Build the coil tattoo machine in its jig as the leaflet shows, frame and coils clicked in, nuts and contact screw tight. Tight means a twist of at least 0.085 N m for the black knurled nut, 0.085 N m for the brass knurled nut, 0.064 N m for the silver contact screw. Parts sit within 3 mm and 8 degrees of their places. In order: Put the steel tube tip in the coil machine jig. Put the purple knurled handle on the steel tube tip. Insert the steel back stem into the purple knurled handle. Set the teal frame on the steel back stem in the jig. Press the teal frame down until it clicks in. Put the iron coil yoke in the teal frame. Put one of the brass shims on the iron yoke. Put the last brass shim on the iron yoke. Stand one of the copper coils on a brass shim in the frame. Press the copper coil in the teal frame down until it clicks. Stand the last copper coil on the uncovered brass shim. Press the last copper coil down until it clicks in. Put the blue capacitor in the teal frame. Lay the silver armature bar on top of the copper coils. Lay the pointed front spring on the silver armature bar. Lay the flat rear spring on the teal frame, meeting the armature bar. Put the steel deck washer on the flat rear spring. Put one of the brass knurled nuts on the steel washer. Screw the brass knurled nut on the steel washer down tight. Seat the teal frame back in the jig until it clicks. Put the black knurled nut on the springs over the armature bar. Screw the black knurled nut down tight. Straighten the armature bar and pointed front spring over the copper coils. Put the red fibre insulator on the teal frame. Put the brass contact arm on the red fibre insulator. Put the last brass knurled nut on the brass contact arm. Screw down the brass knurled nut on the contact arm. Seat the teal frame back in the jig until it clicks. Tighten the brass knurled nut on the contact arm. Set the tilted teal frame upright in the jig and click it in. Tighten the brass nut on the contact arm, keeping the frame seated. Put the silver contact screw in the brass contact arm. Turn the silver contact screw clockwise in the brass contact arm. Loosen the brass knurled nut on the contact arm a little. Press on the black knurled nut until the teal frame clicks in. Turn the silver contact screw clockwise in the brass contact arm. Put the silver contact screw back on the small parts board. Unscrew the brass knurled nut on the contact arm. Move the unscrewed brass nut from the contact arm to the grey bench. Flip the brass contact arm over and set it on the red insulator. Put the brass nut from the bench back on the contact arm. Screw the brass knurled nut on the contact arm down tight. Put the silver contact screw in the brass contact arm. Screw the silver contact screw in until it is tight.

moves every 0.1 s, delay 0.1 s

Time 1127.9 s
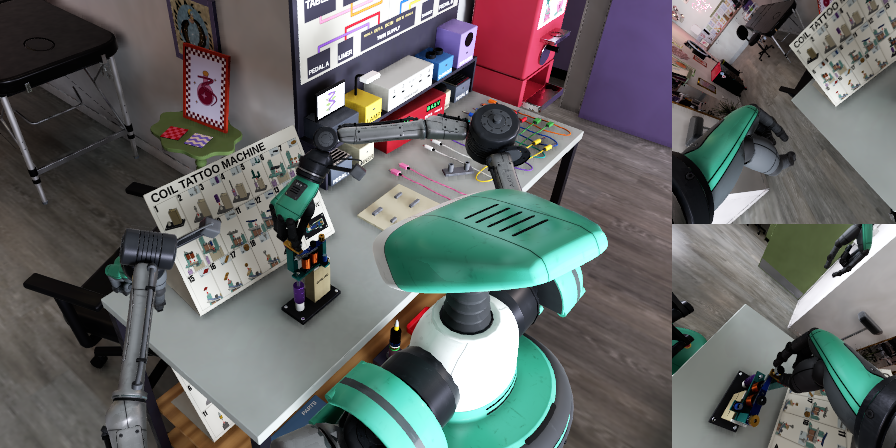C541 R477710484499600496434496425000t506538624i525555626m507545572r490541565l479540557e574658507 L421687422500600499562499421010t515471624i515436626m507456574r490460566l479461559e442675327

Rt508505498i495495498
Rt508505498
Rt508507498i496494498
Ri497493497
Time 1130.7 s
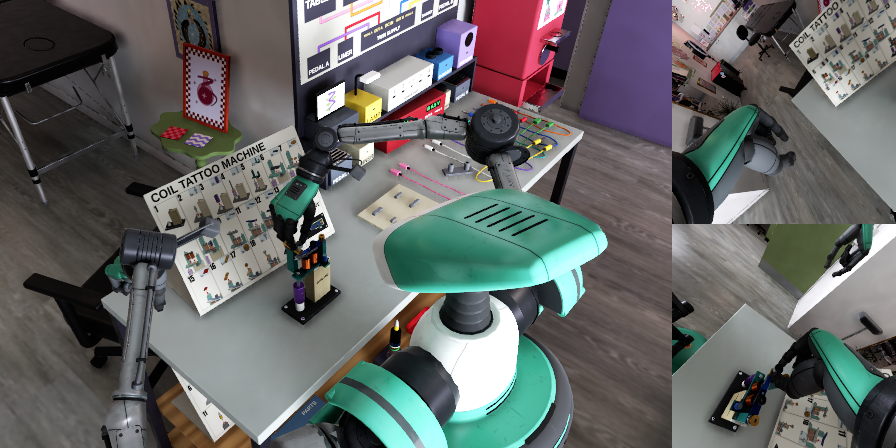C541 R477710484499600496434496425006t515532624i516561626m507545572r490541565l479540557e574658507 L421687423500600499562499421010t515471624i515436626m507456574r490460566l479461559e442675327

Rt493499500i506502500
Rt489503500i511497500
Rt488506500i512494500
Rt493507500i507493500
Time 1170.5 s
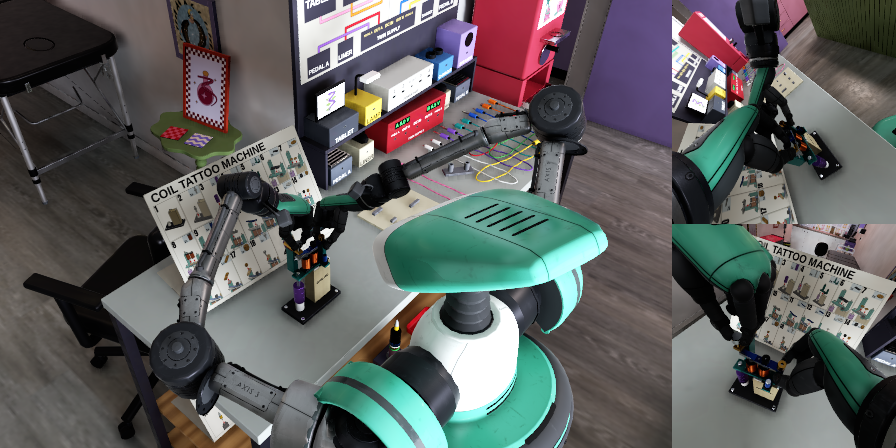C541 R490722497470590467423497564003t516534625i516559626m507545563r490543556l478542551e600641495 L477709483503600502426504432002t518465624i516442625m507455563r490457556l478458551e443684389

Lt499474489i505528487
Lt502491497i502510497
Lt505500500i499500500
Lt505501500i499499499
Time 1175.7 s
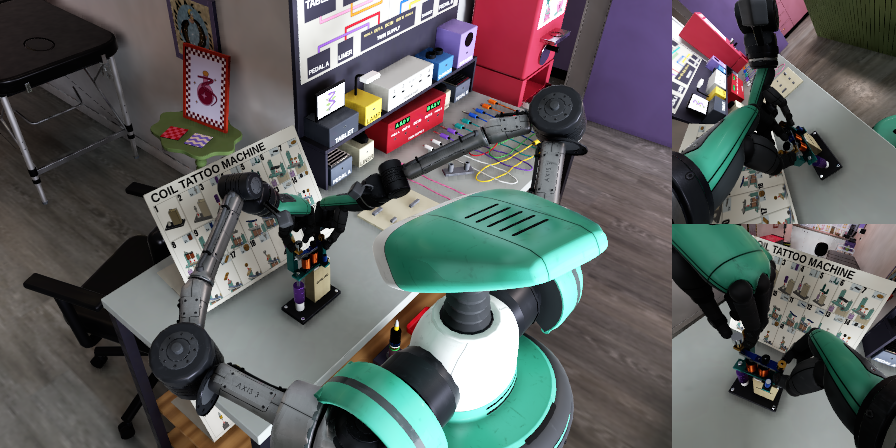C541 R490722497470590467423497564003t516534625i516559626m507545563r490543556l478542551e600641495 L478709483503600502426504432010t516471625i515436626m507455569r490460562l479460556e442684389

Lt500488498i501512498l500500501
Lt498491498r500500501
Lt498491498i502509498
Lt498491498m500500501
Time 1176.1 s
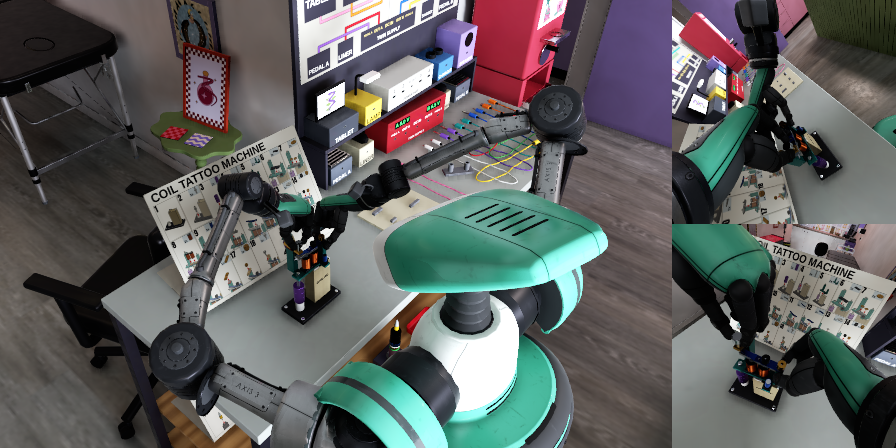C541 R490722497470590467423497564003t516534625i516559626m507545563r490543556l478542551e600641495 L478709483503600502426504432004t515466625i515440626m507455571r490460563l478460557e442684389

Lt498490498i504509497
Lt498490498i504510497
Lt498489498i504510497
Lt499488498i503510497
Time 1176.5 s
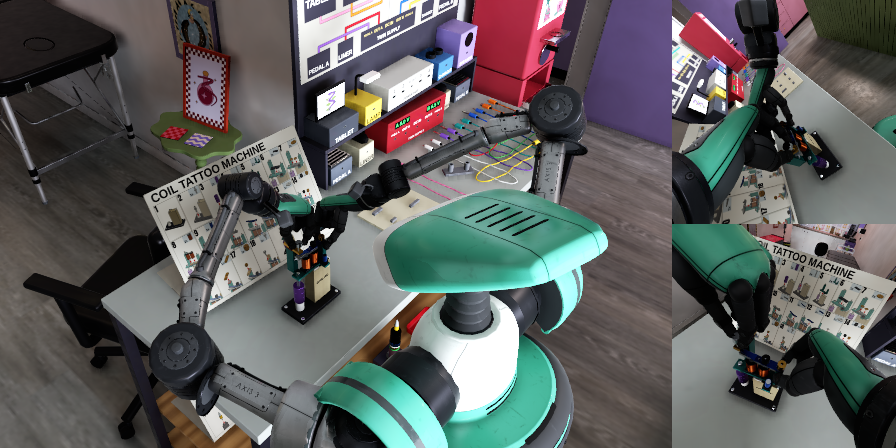C541 R490722497470590467423497564003t516534625i516559626m507545563r490543556l478542551e600641495 L477709483503600502426504432003t510466625i520441626m507455571r490460564l478460557e442684389

Lt500488498i502510497r500500501
Li500510497l501500501
Lt498499500i502500500
Lt497502500i504497500
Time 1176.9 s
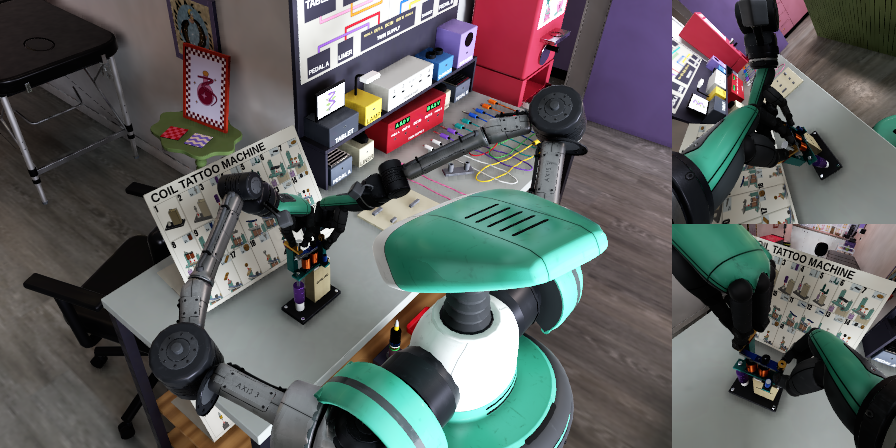C541 R490722497470590467423497564003t516534625i516559626m507545563r490543556l478542551e600641495 L477709483503600502426504432000t505461624i524445625m507455571r490460564l479460557e442684389

Lt497503500i504496500
Lt500505500i500495500
Lt506507500i494494500
Lt511506500i489494500
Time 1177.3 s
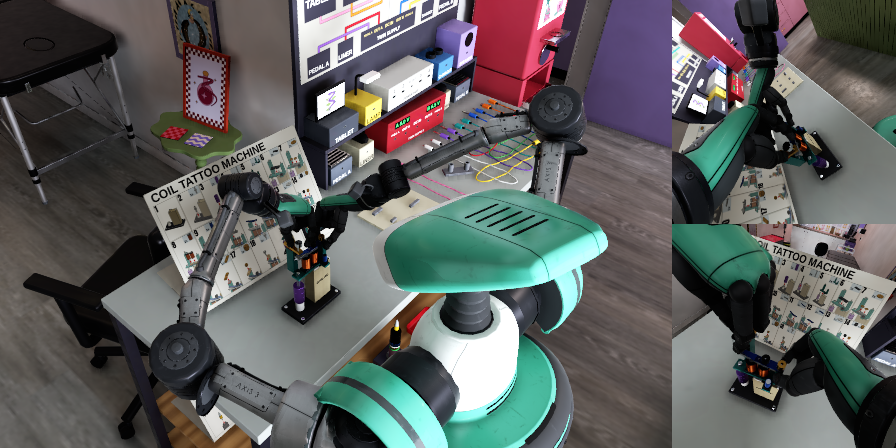C541 R490722497470590467423497564003t516534625i516559626m507545563r490543556l478542551e600641495 L478709483503600502426504432003t503466625i527440625m507455571r490460565l479460558e442684389

Lt512504500i489496500
Lt508499500i494501500
Lt504493499i499507499
Lt501489498i501511498
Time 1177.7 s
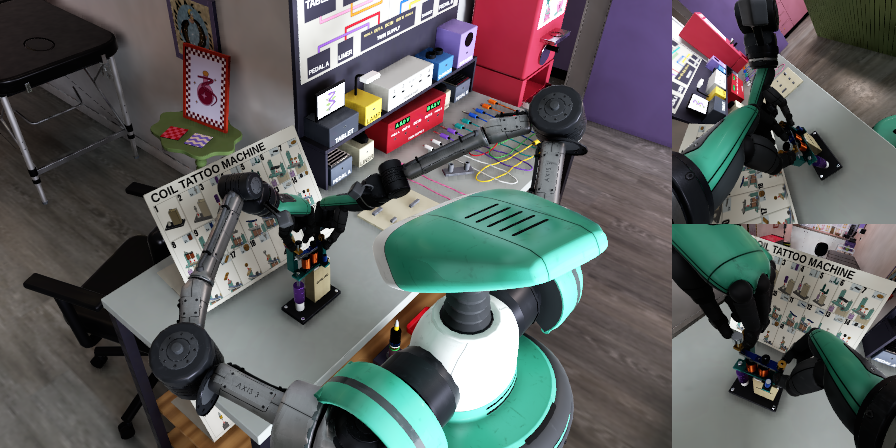C541 R490722497470590467423497564003t516534625i516559626m507545563r490543556l478542551e600641495 L478709483503600502426504432008t516469625i515437626m507455571r490460565l479460558e442684389

Lt498490498i501511498
hold
Lt498491498i502509498
Lt498491497i503509497
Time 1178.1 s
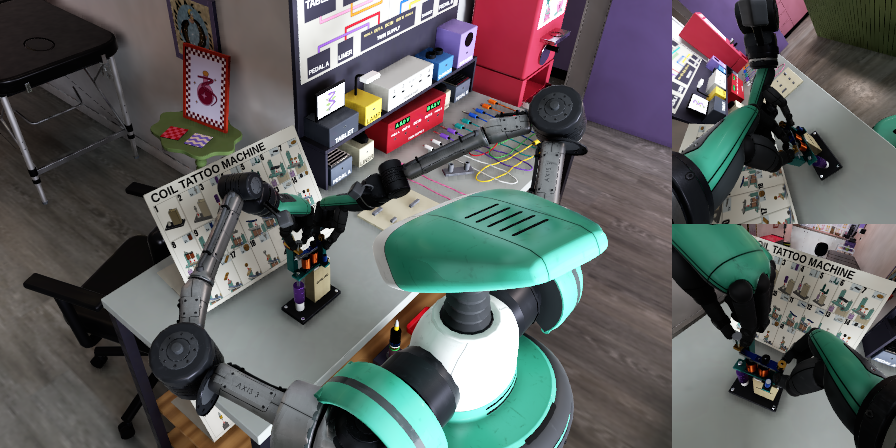C541 R490722497470590467423497564003t516534625i516559626m507545563r490543556l478542551e600641495 L478709483503600502426504432004t514466625i516440626m507455571r490460565l479460558e442684389

Lt498490498i504510497
Lt498489498i504510497
Lt499488498i504510497
Lt500488498i502510497
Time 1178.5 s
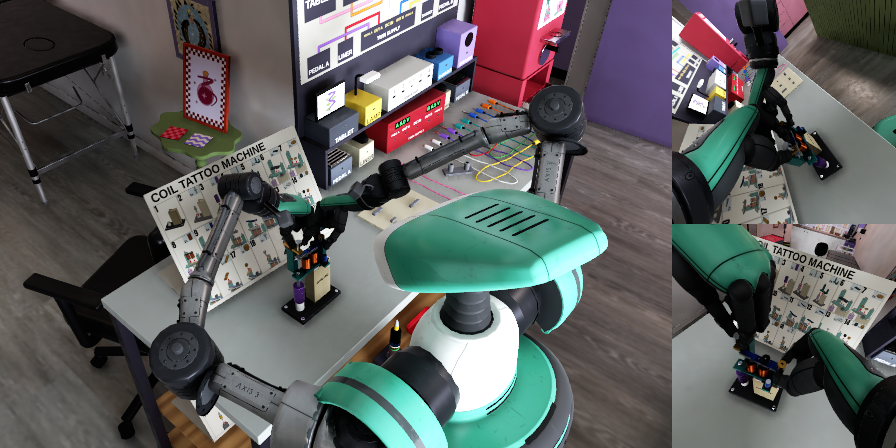C541 R490722497470590467423497564003t516534625i516559626m507545563r490543556l478542551e600641495 L478709483503600502426504432001t509465625i521442626m507455571r490460565l479460558e442684389

hold
Lt498498500i502501500
Lt497501500i504499500
Lt496502500i505497500
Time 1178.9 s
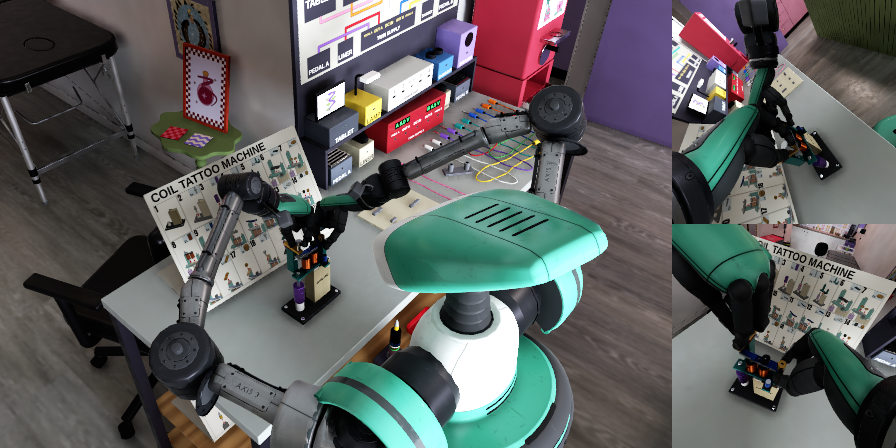C541 R490722497470590467423497564003t516534625i516559626m507545563r490543556l478542551e600641495 L477709483503600502426504432000t505463625i524445625m507455571r490460565l479460558e442684389

Lt498503500i502496500
Lt504505500i497494501
Lt510506500i491494501
Lt512505500i488495500
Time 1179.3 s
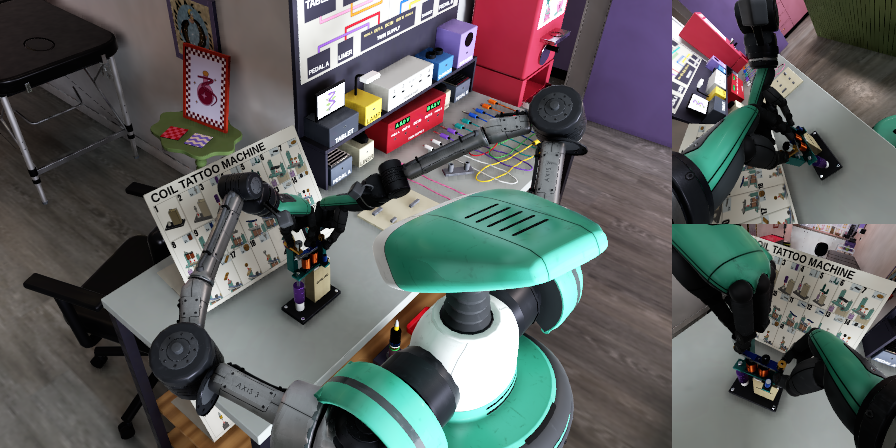C541 R490722497470590467423497564003t516534625i516559626m507545563r490543556l478542551e600641495 L478709483503600502426504432004t505466625i525439626m507455571r490460565l479460558e442684389

Lt510502500i492499500
Lt505496499i497505499
Lt502491498i500510498
Lt500489498i501511498
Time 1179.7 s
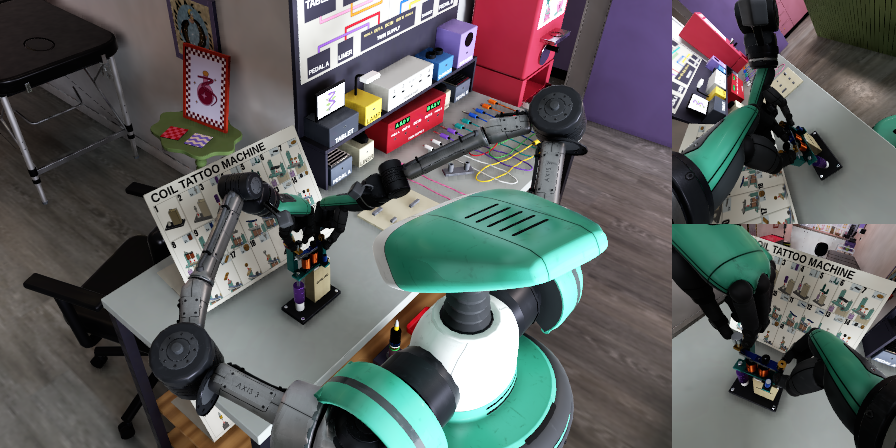C541 R490722497470590467423497564003t516534625i516559626m507545563r490543556l478542551e600641495 L478709483503600502426504432006t516468624i516439626m507455571r490460565l479460558e442684389

Lt498491498i501509498
hold
Lt498491498i503509497
Lt498490498i504510497
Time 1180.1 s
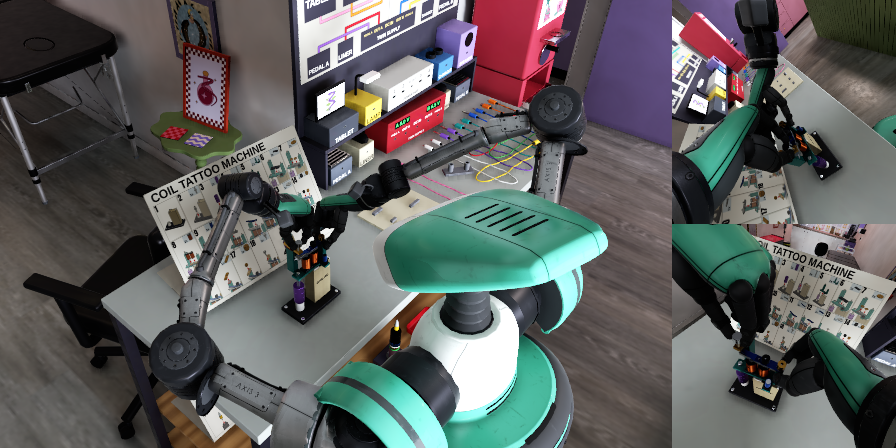C541 R490722497470590467423497564003t516534625i516559626m507545563r490543556l478542551e600641495 L478709483503600502426504432004t514466625i516440626m507455571r490460565l479460558e442684389

Lt497489498i504510497
Lt498488498i503510497
Lt499488498i502510497
Li502510497
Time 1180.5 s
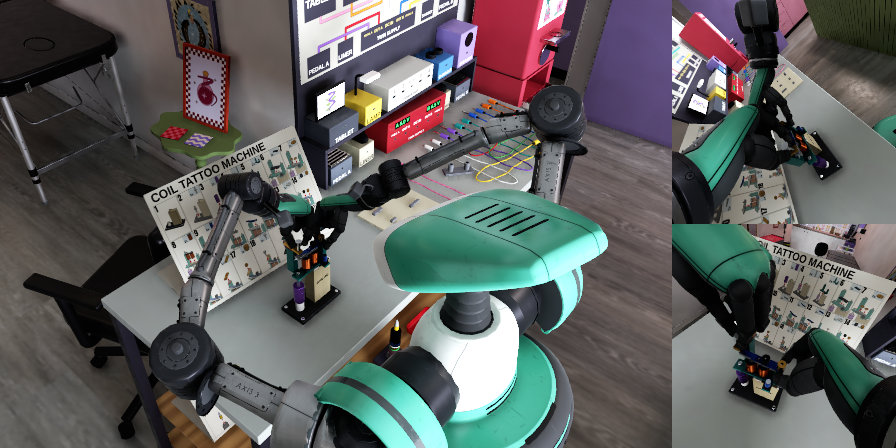C541 R490722497470590467423497564003t516534625i516559626m507545563r490543556l478542551e600641495 L477709483503600502426504432000t508464625i521443626m507455571r490460565l479460558e442684389

hold
Lt498500500i503500500
Lt496502500i504497500
Lt497503500i504496501
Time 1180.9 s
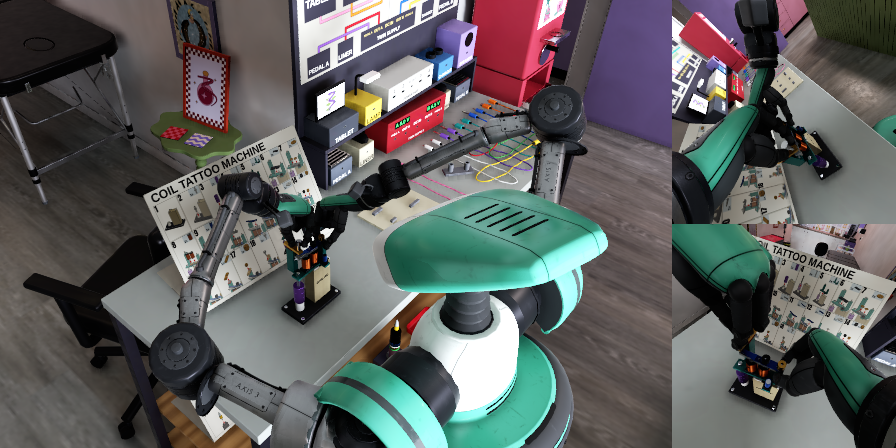C541 R490722497470590467423497564003t516534625i516559626m507545563r490543556l478542551e600641495 L477709483503600502426504432000t504463625i525445625m507455571r490460565l479460558e442684389

Lt501505500i499494501
Lt508507500i493493500
Lt512506500i488494500
Lt511503500i490497500
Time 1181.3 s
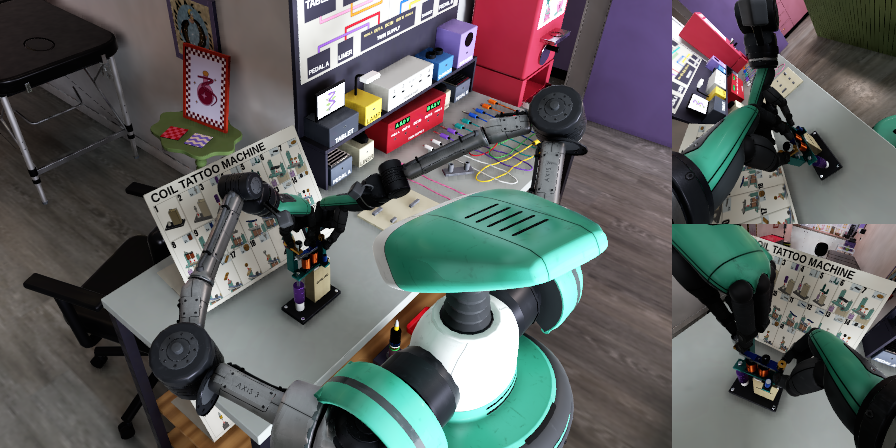C541 R490722497470590467423497564003t516534625i516559626m507545563r490543556l478542551e600641495 L478709483503600502426504432007t508468625i523438626m507455571r490460565l479460558e442684389

Lt507498500i495502500
Lt503492499i500508499
Lt501489498i501512498
Lt498490498i501510498
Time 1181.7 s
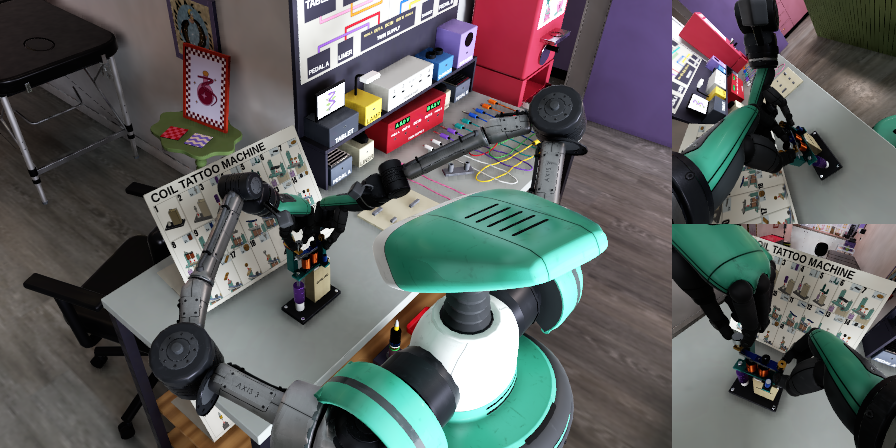C541 R490722497470590467423497564003t516534625i516559626m507545563r490543556l478542551e600641495 L478709483503600502426504432004t516466625i516440626m507455571r490460565l479460558e442684389

hold
Lt497491498i502509497
Li503510497
Lt498490498i504510497
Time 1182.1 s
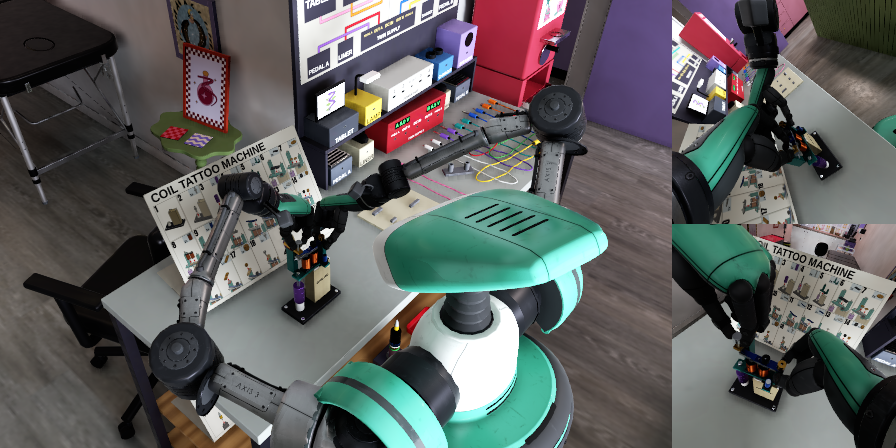C541 R490722497470590467423497564003t516534625i516559626m507545563r490543556l478542551e600641495 L478709483503600502426504432004t513466625i517441626m507455571r490460565l479460558e442684389

Lt498489497i504510497
Lt499488498i504510497
Lt500488498i502510497
Li501510497
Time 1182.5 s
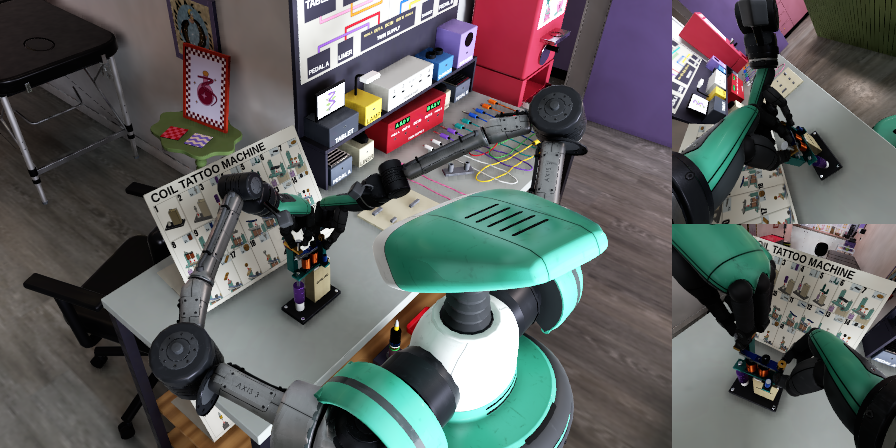C541 R490722497470590467423497564003t516534625i516559626m507545563r490543556l478542551e600641495 L477709483503600502426504432000t507463625i523444626m507455571r490460565l479460558e442684389

Lt498499500i502501500
Lt496501500i504498500
Lt496502500i505497500
Lt499503500i501495500
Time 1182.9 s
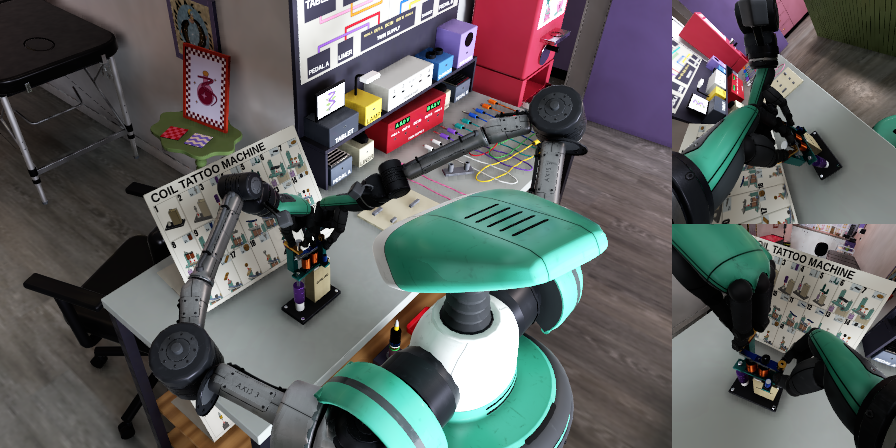C541 R490722497470590467423497564003t516534625i516559626m507545563r490543556l478542551e600641495 L477709483503600502426504432000t503463625i526444625m507455571r490460565l479460558e442684389

Lt505506500i495494500
Lt511507500i490494500
Lt513505500i489496500
Lt509501499i493500500
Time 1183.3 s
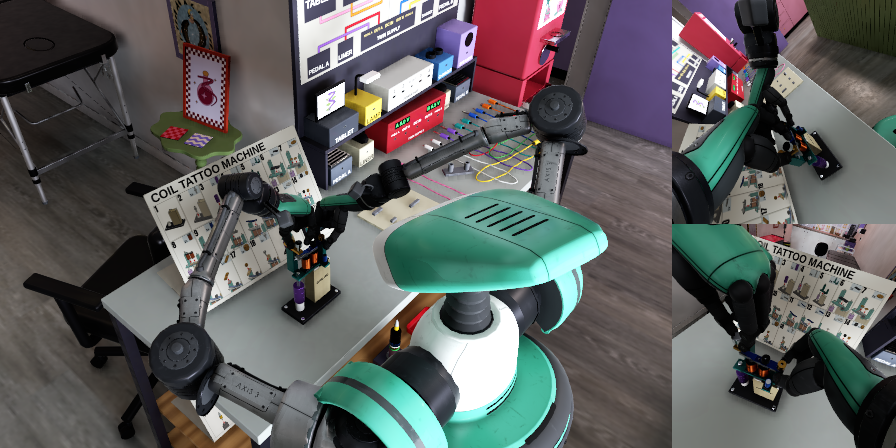C541 R490722497470590467423497564003t516534625i516559626m507545563r490543556l478542551e600641495 L478709483503600502426504432009t512470625i518436626m507455571r490460565l479460558e442684389

Lt504494499i497506500
Lt501490498i501510498
Lt500489498i501511498
Lt498491499i502509498
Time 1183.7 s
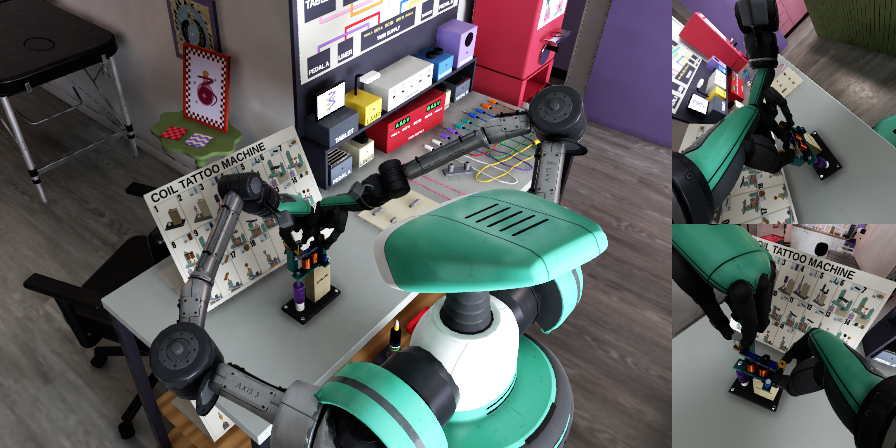C541 R490722497470590467423497564003t516534625i516559626m507545563r490543556l478542551e600641495 L478709483503600502426504432004t516466624i516440626m507455571r490460565l479460558e442684389

Lt498491498
Lt497491498i503509497
Lt497490497i503510497
Lt498489498i504510497
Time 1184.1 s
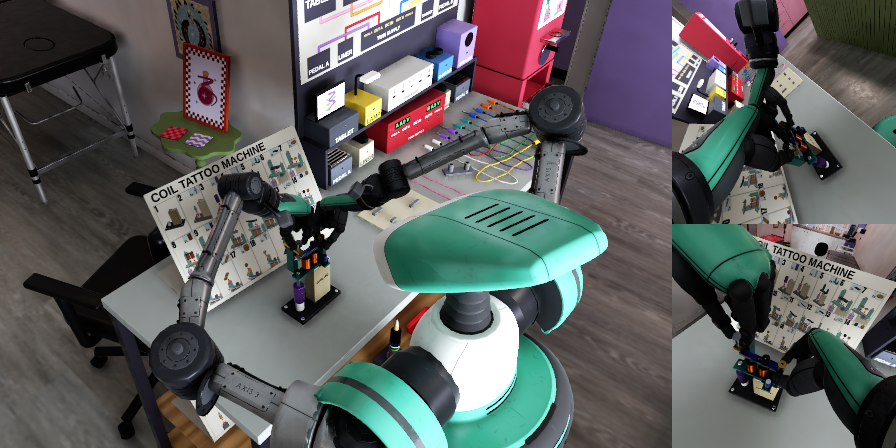C541 R490722497470590467423497564003t516534625i516559626m507545563r490543556l478542551e600641495 L477709483503600502426504432003t513466625i517441626m507455571r490460565l479460558e442684389

Lt499489498
Lt500489498i503510497
Lt501489498i501510497
hold
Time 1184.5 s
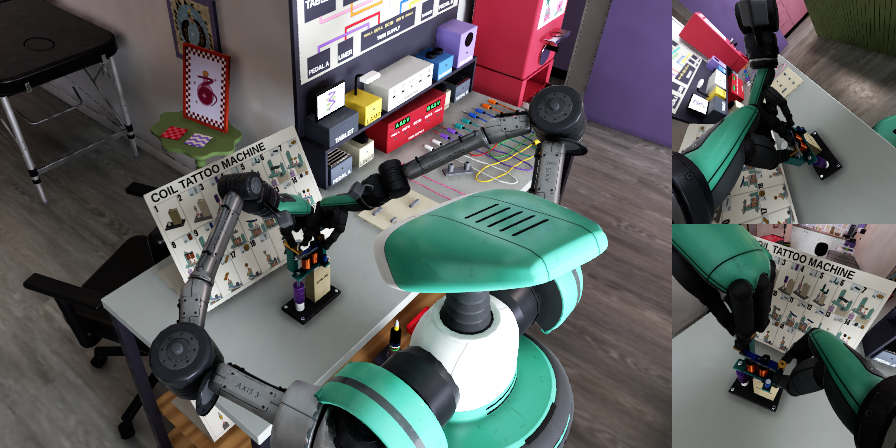C541 R490722497470590467423497564003t516534625i516559626m507545563r490543556l478542551e600641495 L477709483503600502426504432000t506462624i524444625m507455571r490460565l479460558e442684389

Lt497500500i503499500
Lt496502500i505497500
Lt498503500i504496500
Lt502505500i498494500
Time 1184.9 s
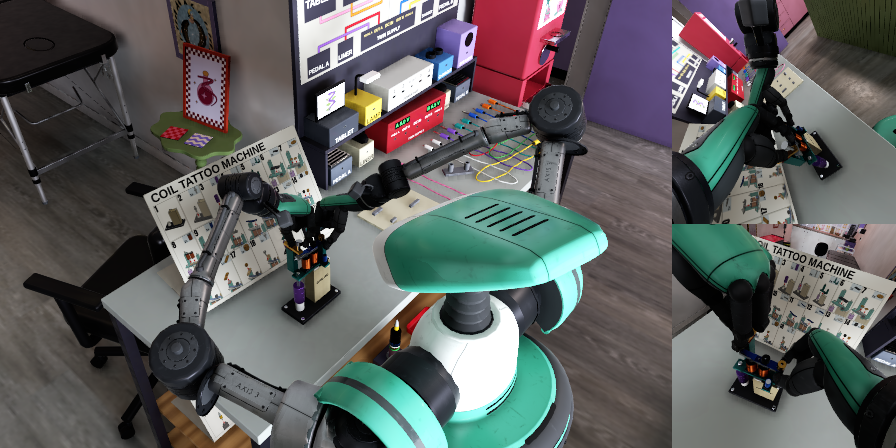C541 R490722497470590467423497564003t516534625i516559626m507545563r490543556l478542551e600641495 L477709483503600502426504432000t503463624i527443625m507455571r490460565l479460558e442684389

Lt509507500i492493500
Lt512506500i488494500
Lt511503500i491498500
Lt506497500i496504500
